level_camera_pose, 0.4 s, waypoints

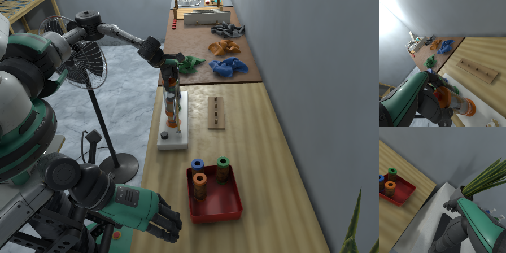R -111 502 270, 0 100 0, 100 0 0, 96, tips 15 -12 123, 21 106 124, 4 106 125, -13 107 122, -28 104 102. L -102 565 902, -1 100 1, -35 0 -94, 50, tips 16 -12 124, 21 -75 126, 4 -77 126, -12 -71 122, -28 -71 109. Base. Camera 806, -3 66 75, 100 4 0
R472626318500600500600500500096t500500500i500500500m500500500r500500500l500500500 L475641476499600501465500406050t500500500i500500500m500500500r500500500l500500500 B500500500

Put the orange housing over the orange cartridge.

R472626317 L475654475499600501465500406035t500477497i499513498m500511497r500501500
